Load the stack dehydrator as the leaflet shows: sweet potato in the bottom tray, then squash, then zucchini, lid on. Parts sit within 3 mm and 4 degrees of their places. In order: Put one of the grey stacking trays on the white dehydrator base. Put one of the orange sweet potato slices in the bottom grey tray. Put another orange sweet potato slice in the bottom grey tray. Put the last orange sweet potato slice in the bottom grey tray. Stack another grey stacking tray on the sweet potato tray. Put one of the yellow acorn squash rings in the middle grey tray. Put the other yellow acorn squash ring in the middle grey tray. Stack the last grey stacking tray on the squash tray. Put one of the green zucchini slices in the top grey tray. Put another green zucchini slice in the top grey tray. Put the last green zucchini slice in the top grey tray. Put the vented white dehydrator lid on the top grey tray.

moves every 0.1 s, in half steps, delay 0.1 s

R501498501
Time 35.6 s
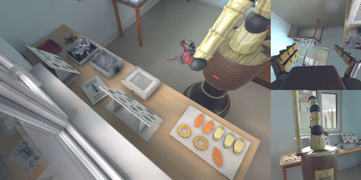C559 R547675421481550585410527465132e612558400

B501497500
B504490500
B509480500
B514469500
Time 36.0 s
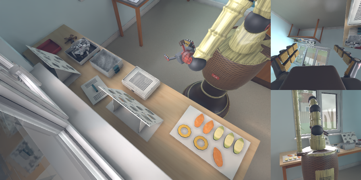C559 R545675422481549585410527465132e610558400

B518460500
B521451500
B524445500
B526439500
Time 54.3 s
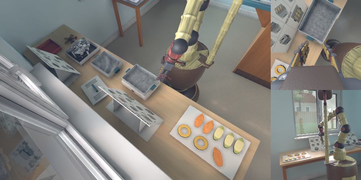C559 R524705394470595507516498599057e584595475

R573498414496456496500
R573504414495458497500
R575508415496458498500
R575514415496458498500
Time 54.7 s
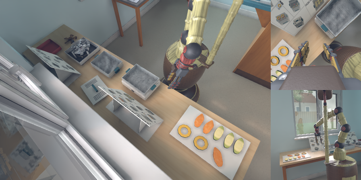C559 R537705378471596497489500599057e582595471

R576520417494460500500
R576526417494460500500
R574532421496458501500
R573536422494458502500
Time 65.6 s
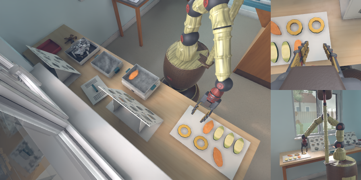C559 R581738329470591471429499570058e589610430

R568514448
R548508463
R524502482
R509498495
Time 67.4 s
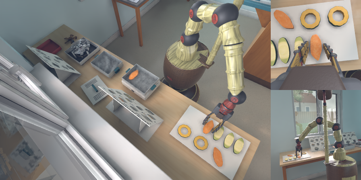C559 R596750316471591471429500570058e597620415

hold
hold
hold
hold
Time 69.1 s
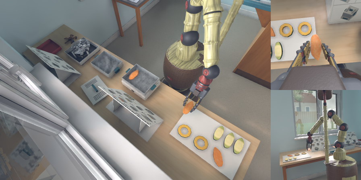C559 R564728344472591470427501569046e582602451

R400482589501500501500
R400484589
R400486589
R400488589501500501500
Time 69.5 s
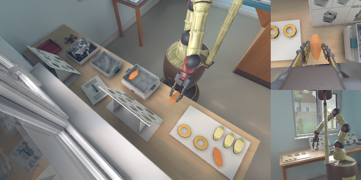C559 R541724364473591469427501568046e581598466

R400488589
R398490590
R398492590
R398494590501500501500
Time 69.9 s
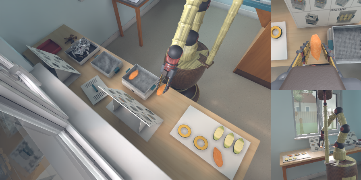C559 R521723382473591469426502567046e583596473

R397494591
R397498591503500503500
R401500587
R410502579
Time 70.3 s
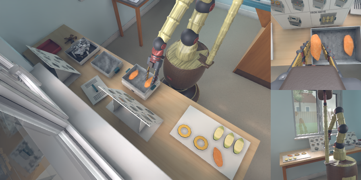C559 R500722399474591468425502567046e582596472

R431504564
R452506545
R474504525
R491502511501500501500
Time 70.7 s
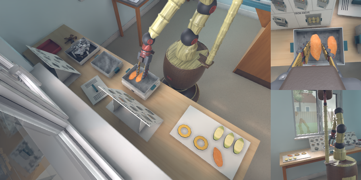C559 R486723412473591469425501567046e578597470

hold
hold
R500516500501502501500
R501536499
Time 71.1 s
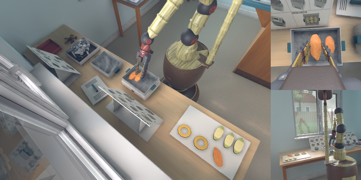C559 R484724413473591469425500566046e577597470

R503546500
R501538501
R501528504
R501520504
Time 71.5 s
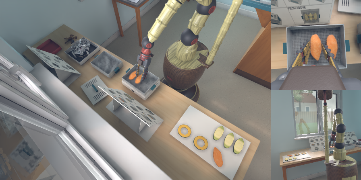C559 R484732412472591470426500567046e572599467

R501508501
hold
R501498501
hold
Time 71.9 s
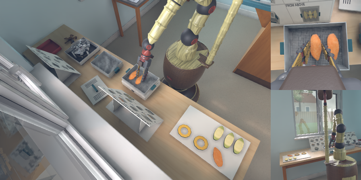C559 R484735413472591470426500567046e571600467

hold
hold
R501498501500500500509
hold
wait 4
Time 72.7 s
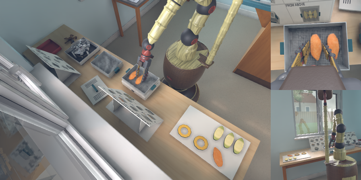C559 R485735413472591470426500567055e571600467

hold
hold
R499470501
R501438499500500500503
R510406491
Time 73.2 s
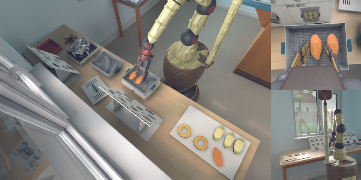C559 R485734412473591470426500567055e571599467

R527394479500496500500
R548400452500492500500
R567418428501490499500
R581440410501486499500
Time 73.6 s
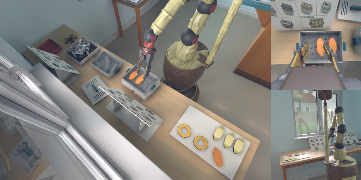C559 R492713406473591469424499565058e584595473

R585450403500484497500
R588460401500482497500
R590466399500484497500
R590472399499484499500
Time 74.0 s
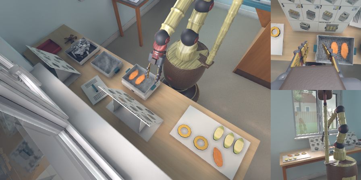C559 R509703386476592468418498557058e587593477

R590476397497484497500
R590480397497484497500
R590486397497484497500
R592490395497486497500
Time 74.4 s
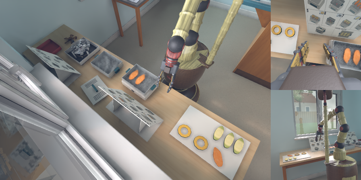C559 R527699365480592467412498548058e583593474

R592492395497486497500
R592496395497486497500
R590500397497486497500
R590504397497486497500
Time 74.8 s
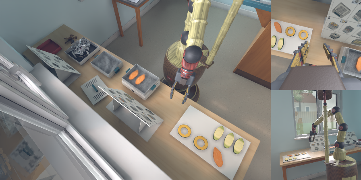C559 R542698347483592465409498541058e580593463

R589508395496486498500
R587512394496484498500
R586516395496484498500
R586520395497486497500
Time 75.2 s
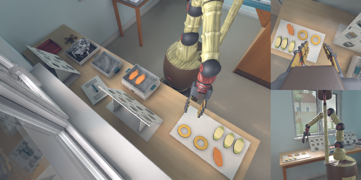C559 R562701322487592463405499531058e580596446

R584526396496486498500
R583534397496484498500
R581542399496484498500
R577550400496484498500
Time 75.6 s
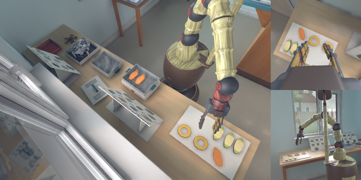C559 R579707301491592461402500522058e583602427

R571560402496484498500
R564574409494484500500
R558584414494484500500
R544594429496488501500
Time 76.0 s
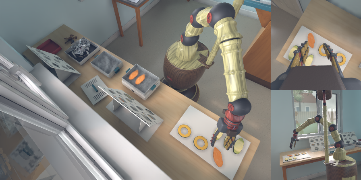C559 R593720281495591460401500512058e588614408

R530596444497492500500
R515584466
R505560482496498498500
R500530494
